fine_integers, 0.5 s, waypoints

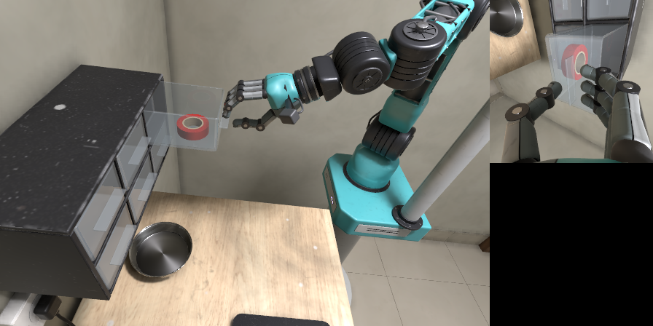R 490 267 388, 85 1 -53, 53 0 85, 20, tips 0 -18 122, 19 17 123, 0 17 123, -19 17 123. Camera 477 708 679, -3 -73 -68, -99 -5 10
48979,26708,38831,16064,16196,8947,2025,0,-1821,12173,1934,1668,12291,0,1684,12317,-1935,1671,12338

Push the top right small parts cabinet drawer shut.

56084,26705,38438,15905,16168,8872,1965,0,-1784,12163,1935,1714,12276,0,1695,12325,-1935,1681,12333
